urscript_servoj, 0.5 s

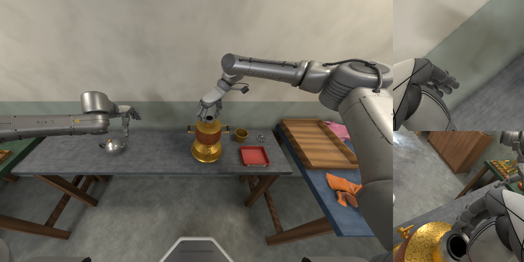R joints 86 45 -78 85 128 -67 -66, 637 -63 253, 0 1 -100, -42 91 1, 46, tips 14 20 134, 26 81 135, 7 83 135, -11 76 131. L joints 66 79 -85 120 43 -49 72, 636 319 203, 0 0 -100, -100 10 0, 104, tips 9 10 133, 25 -112 134, 7 -113 136, -11 -113 131. Torso joints 705. Base. Head 0 46. Camera 136 1 685, 69 0 -72, 0 -100 0
servoj([1.4956, 0.7856, -1.3543, 1.4868, 2.2427, -1.1765, -1.1568]) # right
rq_move(143) # right
set_thumb([0.014, 0.020, 0.134]) # right
set_index([0.026, 0.081, 0.135]) # right
set_middle([0.007, 0.083, 0.135]) # right
set_ring([-0.011, 0.076, 0.131]) # right
servoj([1.1591, 1.3795, -1.4842, 2.0994, 0.7539, -0.8505, 1.2614]) # left
rq_move(0) # left
set_thumb([0.009, 0.010, 0.133]) # left
set_index([0.025, -0.112, 0.134]) # left
set_middle([0.007, -0.113, 0.136]) # left
set_ring([-0.011, -0.113, 0.131]) # left
set_torso([0.705])
set_base([0.000, 0.000, 0.0000])
set_head([0.0002, 0.7997])

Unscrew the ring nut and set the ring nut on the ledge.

servoj([1.5009, 0.8087, -1.3733, 1.5305, 2.2174, -1.1094, -1.0634]) # right
rq_move(136) # right
set_thumb([0.014, 0.019, 0.134]) # right
set_index([0.026, 0.083, 0.135]) # right
set_middle([0.007, 0.084, 0.135]) # right
set_ring([-0.011, 0.078, 0.131]) # right
servoj([1.1592, 1.3799, -1.4841, 2.1006, 0.7534, -0.8509, 1.2620]) # left
set_index([0.025, -0.113, 0.136]) # left
